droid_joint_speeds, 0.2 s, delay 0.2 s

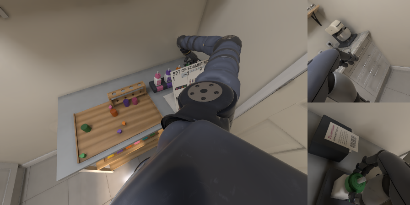R joints 66 88 -87 61 65 -83 113, 286 -799 128, 1 0 -100, -69 -72 0, 34, tips 14 21 124, 24 71 126, 7 69 125, -10 43 56, -22 41 51. L joints 48 110 -47 141 44 -56 78, 429 420 316, 32 11 -94, -88 -32 -34, 96, tips 15 12 123, 21 -106 124, 4 -106 125, -13 -107 122, -28 -104 102. Torso joints 782. Base. Head -54 55. Camera 93 -58 633, 34 -46 -82, -81 -59 0

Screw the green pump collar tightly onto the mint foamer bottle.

[0.03, -0.02, -0.03, -0.05, 0.04, -0.06, 0.06, 0.80, 0.000, 0.000, 0.000, 0.000, 0.000, 0.000, 0.000, 0.000, 0.000, 0.000, 0.000, 0.000, 0.000, 0.000, 0.000, 0.01, 0.03, -0.01, 0.01, 0.01, 0.02, 0.01, 0.00, 0.000, 0.000, 0.000, 0.000, 0.000, 0.000, 0.000, 0.000, 0.000, 0.000, 0.000, 0.000, 0.000, 0.000, 0.000, -0.001, 0.000, 0.000, 0.00, 0.00, 0.00]
